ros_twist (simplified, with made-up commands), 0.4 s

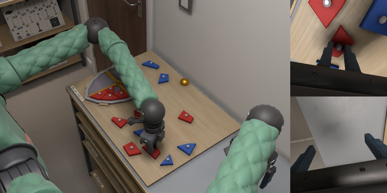R 622 -581 272, 0 0 -100, 0 100 0, 110. L 555 -219 40, 0 0 -100, 91 40 0, 25. Base. Camera 82 -834 1084, 42 58 -70, 81 -59 -1

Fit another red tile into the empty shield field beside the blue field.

right_twist: {linear: {x: -0.001, y: 0.000, z: 0.001}, angular: {x: 0.00, y: 0.00, z: 0.00}}
right_gripper: {position: 0.110}
left_twist: {linear: {x: 0.000, y: 0.002, z: -0.001}, angular: {x: 0.00, y: 0.00, z: 0.00}}
left_gripper: {position: 0.000}
cmd_vel: {linear: {x: 0.000, y: 0.000}, angular: {z: 0.000}}
